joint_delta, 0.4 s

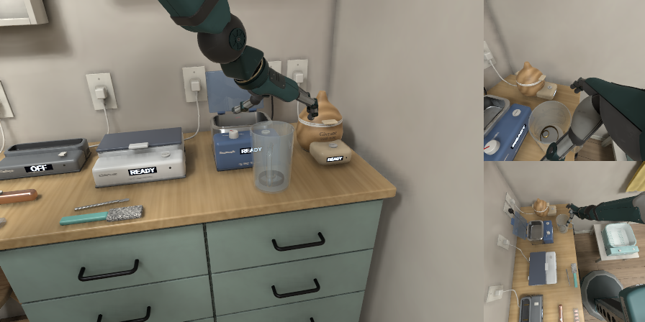R joints -33 48 91 -4 53, 624 409 975, -1 57 -82, 99 -12 -9, 96, tips 15 -33 110, 21 127 109, 4 127 111. Torso joints 710. Camera 455 -226 1198, 13 88 -46, 99 -17 -4

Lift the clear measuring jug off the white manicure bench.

R504497491531504500t500498498i500501499m500501499
